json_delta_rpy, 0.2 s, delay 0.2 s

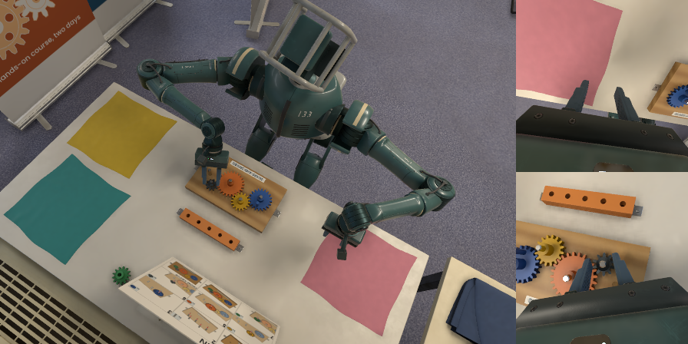R 406 -128 862, 49 23 -84, 43 -91 0, 37. L 388 333 945, 1 0 -100, 1 -100 0, 48. Base. Camera 763 208 1955, -39 -17 -90, -51 86 6

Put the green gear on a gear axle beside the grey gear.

{"right": {"position": {"x": 9.0, "y": -2.8, "z": 14.2}, "rotation": {"roll": 0.0, "pitch": 0.0, "yaw": -0.2}}}
